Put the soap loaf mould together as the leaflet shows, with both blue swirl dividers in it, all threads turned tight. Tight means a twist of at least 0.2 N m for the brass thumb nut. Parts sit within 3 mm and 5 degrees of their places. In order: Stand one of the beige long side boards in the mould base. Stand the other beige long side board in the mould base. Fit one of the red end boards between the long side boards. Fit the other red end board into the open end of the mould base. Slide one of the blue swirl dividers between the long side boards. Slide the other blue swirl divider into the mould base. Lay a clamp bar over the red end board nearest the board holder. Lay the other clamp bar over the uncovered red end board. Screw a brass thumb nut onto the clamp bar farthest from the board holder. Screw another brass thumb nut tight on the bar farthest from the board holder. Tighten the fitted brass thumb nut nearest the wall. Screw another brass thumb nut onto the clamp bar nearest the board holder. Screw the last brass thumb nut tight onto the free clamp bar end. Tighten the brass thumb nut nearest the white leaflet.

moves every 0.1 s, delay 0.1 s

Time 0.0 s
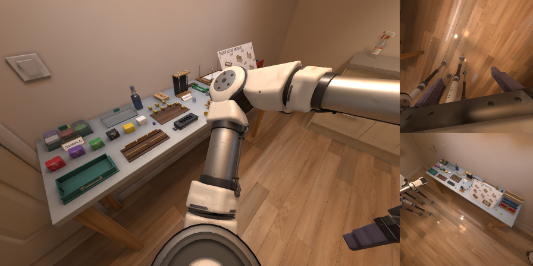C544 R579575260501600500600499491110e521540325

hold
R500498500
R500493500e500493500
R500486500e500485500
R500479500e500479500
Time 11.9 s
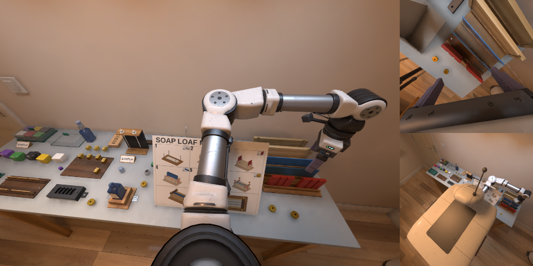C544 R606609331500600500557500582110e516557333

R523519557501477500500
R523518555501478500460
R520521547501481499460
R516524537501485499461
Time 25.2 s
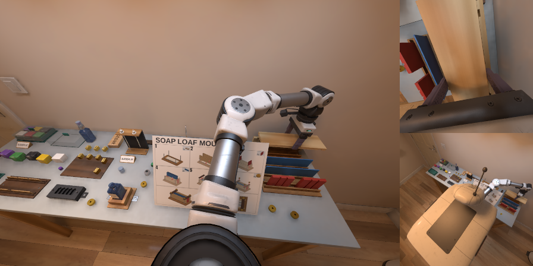C544 R611623366500600500509500600085e527561332

hold
hold
R500499500
B494500500
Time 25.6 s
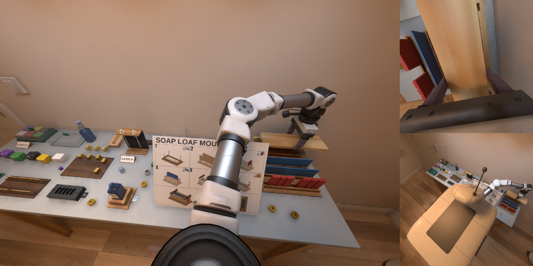C544 R612623365501600500509500600085e528562331

B485500500
B473499500
B462499500
B452499500
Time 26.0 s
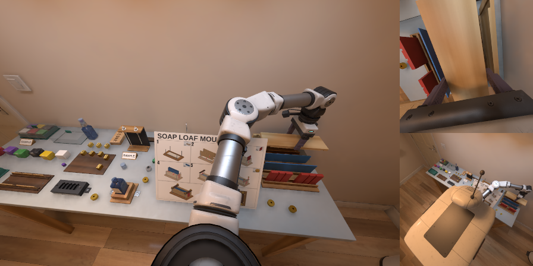C544 R613623365501600500509500600085e529562333

B445498500
B439498500
B434498499
B431498499
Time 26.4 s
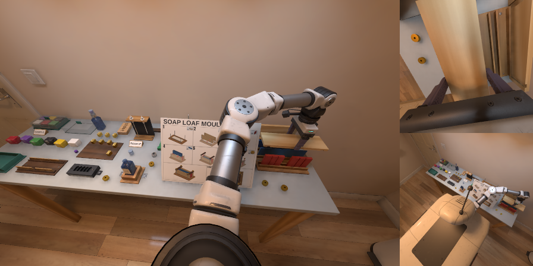C544 R612623365500600500509500600085e529562335

B430498500
B432498500
B435499500
B440499500
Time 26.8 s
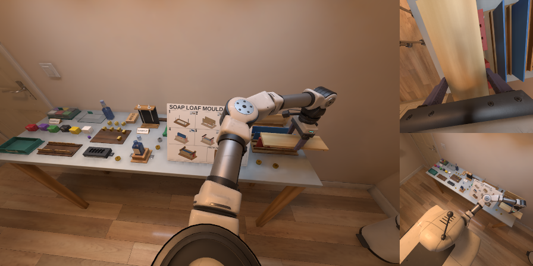C544 R613623366501600500509500600085e529562335

B446499500
B455498500
B464499500
B475499500
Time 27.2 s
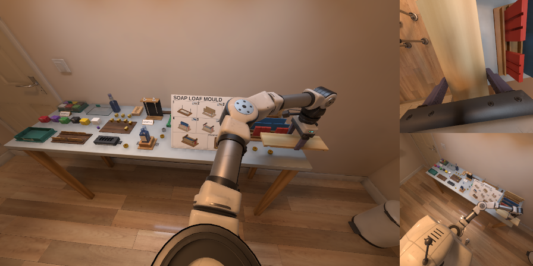C544 R613623366501600500509500600085e529562334

B486500499
hold
hold
hold
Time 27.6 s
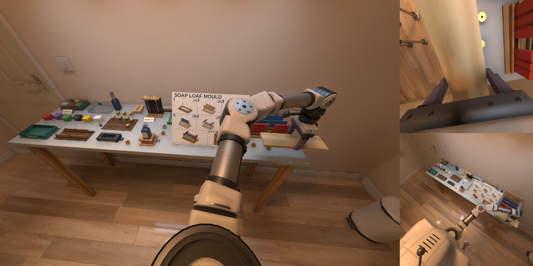C544 R612623366500600500509500600085e528562331

hold
hold
hold
hold
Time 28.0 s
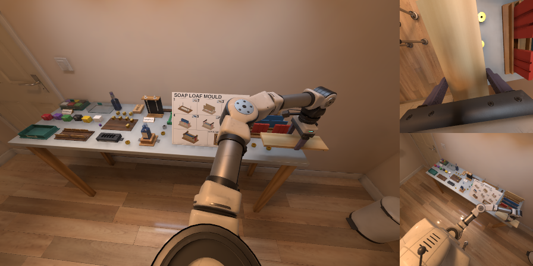C544 R612623365500600500509500600085e528562331

hold
hold
R500511500
R499526500
R499541499
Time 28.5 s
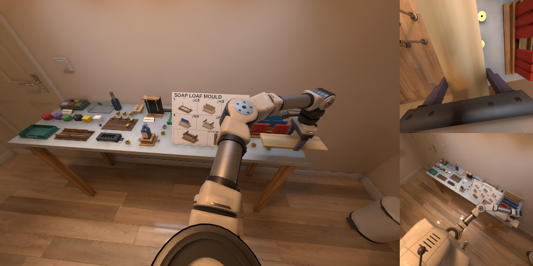C544 R613625366501600500509500600085e529562332

R499546500500499500500
R500541499
R499529499
R500514499
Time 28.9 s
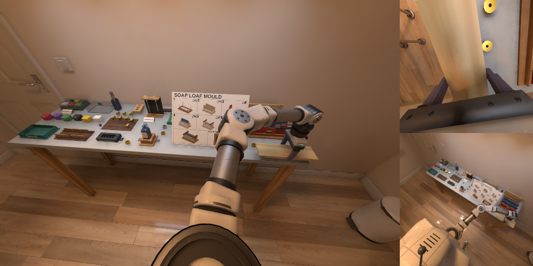C544 R612644365500600500508500600085e529571333

hold
hold
hold
R500508500
R499517499501500501500
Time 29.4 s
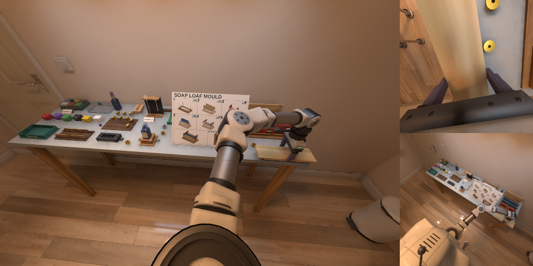C544 R612646365500600500508500600085e529573333

R499521499
R500517499
R500513499
R500510499500500500514
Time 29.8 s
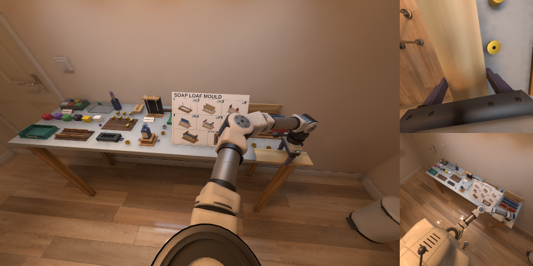C544 R612654365500600500508500600085e530577333

R500506500
R500502500
hold
hold
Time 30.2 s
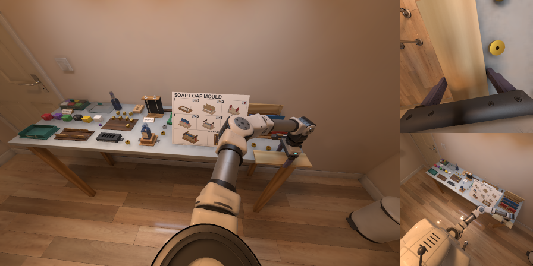C544 R612656365500600500508500600092e530578333

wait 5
R500501501
hold
R500501500
hold
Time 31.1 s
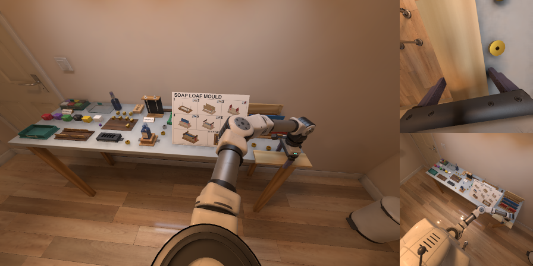C544 R612657365500600500508500600099e530578333

hold
R500491500
R500482500
R500478500
R500481500
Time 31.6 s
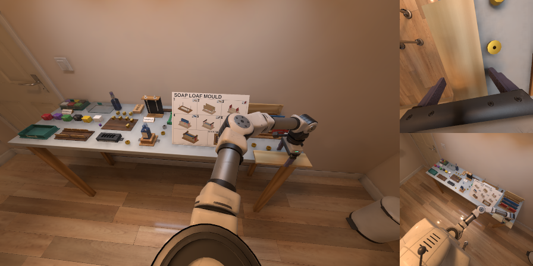C544 R612652365500600500508500600099e530576333

R500488501
R500496500
hold
hold
R503500496506500499460
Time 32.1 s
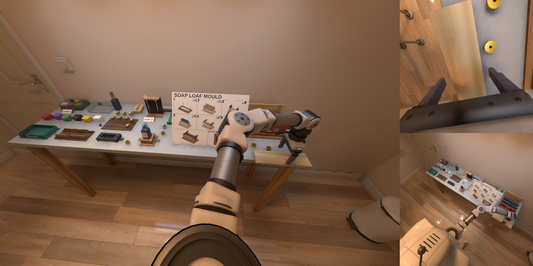C544 R612648365500600500508500600099e529574333

R506500491513500499460
R509498486521500498460
R511498483526500498500
R513497480528500497500
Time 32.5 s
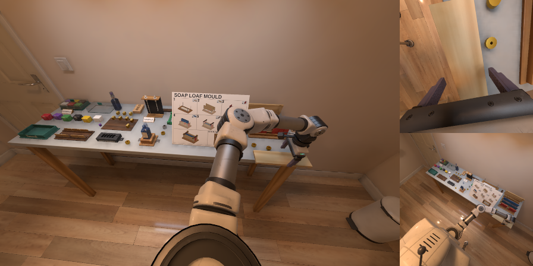C544 R614648362501598517508483598099e528569333

R513497479529500497460
R511498481528500497468
R509500485526500498500
R508502489524500498500
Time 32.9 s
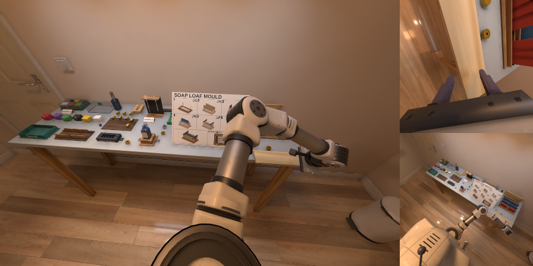C544 R619647353504583555507445583059e535559329

R506504492523500498500e525512491
R503505494523500498500e521521494
R502506495523500498500e523523492
R502507496525500498500
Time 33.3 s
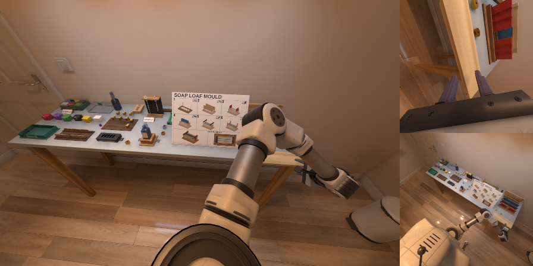C544 R621649350506560580505420560040e546563325

R502507496527500497500
R501508496526500497500
R500507497523500498500
R500506499519500499500
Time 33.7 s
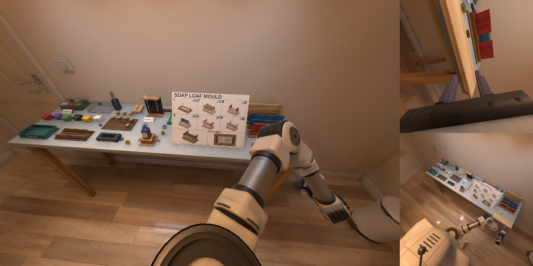C544 R622651348508532595502405532040e558574319

R500504501515500499500
R500504504512500499500
R500504507509500499500
R501504513505500499500
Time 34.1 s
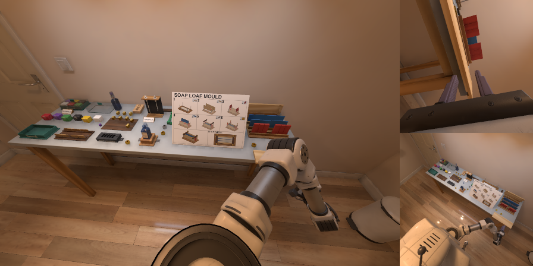C544 R622654349508504600500400504040e564582314

R502502519
R501501521
R501500518500500501460
R501500511
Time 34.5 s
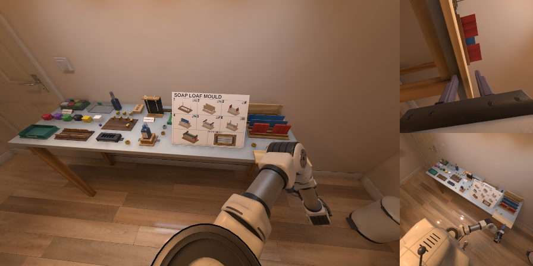C544 R623655355508500600499400500040e564585314

hold
hold
hold
hold
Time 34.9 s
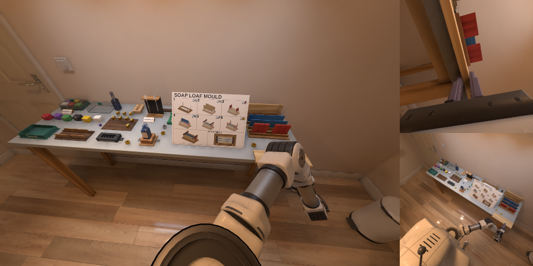C544 R623655358508499600500400500014e564585314

hold
hold
R500487500500500500500
R500475500
R500468500500500500500
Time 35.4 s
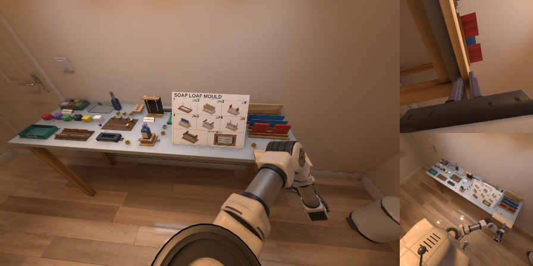C544 R623655358508500600499400500014e563584314

R500470500498500500500
R500476501490500501500
R500483501481500502500
R499485500474500503500
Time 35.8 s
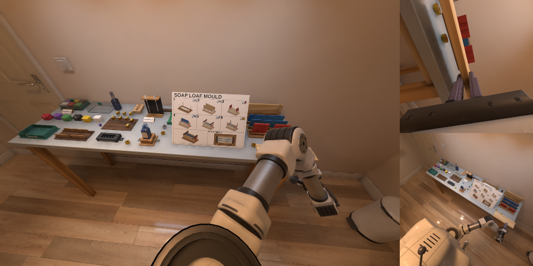C544 R623642358508506599499400507014e559572317

R499485498471500503500e465470517
R499484497471500503500e462479518
R500484497471500503500e465484515
R500483496470500503500
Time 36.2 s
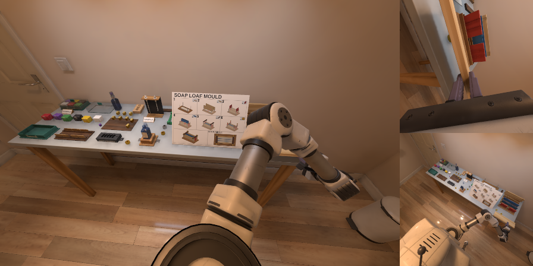C544 R623637357508540591502408540014e545560324

R500482495470500503500
R499482495471500503500
R499482494471500503500
R499481493470500503500
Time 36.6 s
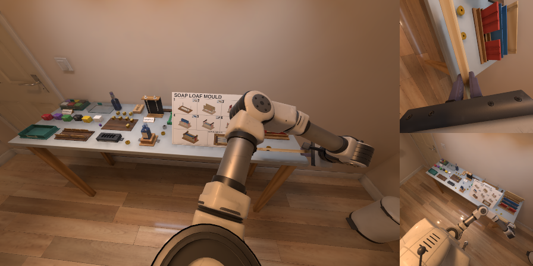C544 R623629355505575566505434575014e534555328

R499480493470500503500
R499481493471501503500
R499481493473501503500
R500485493479500502500
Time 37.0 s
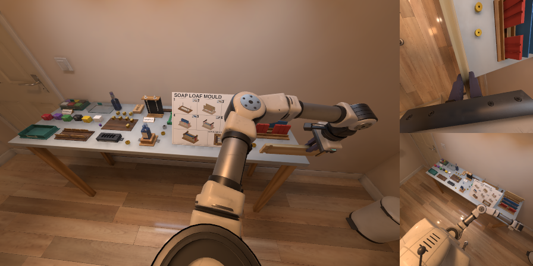C544 R622620352502597523508477597014e531557329

R500489495486500501500
R500494497493500501500
R499497500497500501500
R500499500
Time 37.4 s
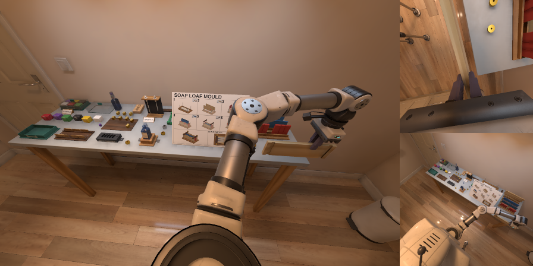C544 R622615350501600500508500600014e534560329

hold
hold
hold
R500491500
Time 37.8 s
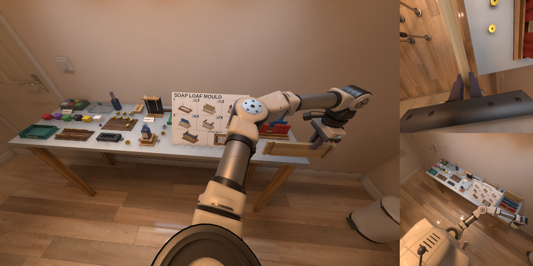C544 R622615350500600500508500600014e534560329

R500483500
R500480500
R499484500
R500490500
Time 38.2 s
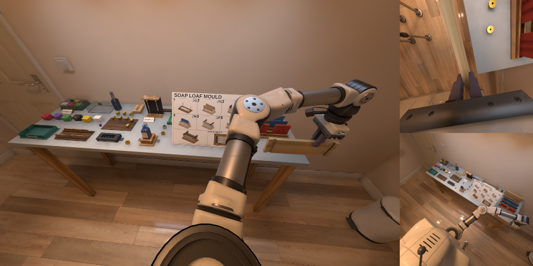C544 R622610351500600500508500600014e535558328

R500496500
hold
hold
B503499500
B510497500
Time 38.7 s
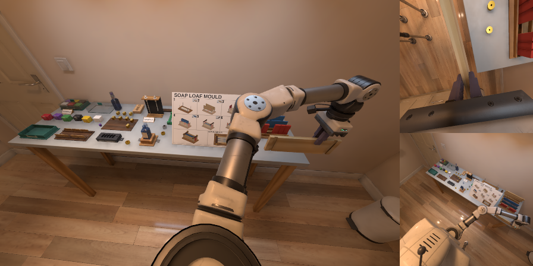C544 R622608351500600500508500600014e535557328

B521494500
R500501502500500501500 B533490500
B544487500
B552485500
